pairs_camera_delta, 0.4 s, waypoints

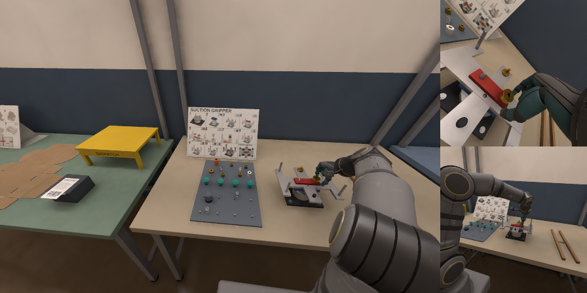R 409 135 599, 0 82 57, 9 -57 82, 21, tips 13 17 104, 13 64 105, 5 37 62. Base. Camera 563, 0 -82 -57

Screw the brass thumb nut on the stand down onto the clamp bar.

position x=-5 y=+15 z=-20 rotation rx=-0.1 ry=+0.0 rz=+0.1 grip=-1 thumb thumb_x=+0 thumb_y=+0 thumb_z=+0 index index_x=+0 index_y=-4 index_z=-1 middle middle_x=+0 middle_y=+0 middle_z=+0
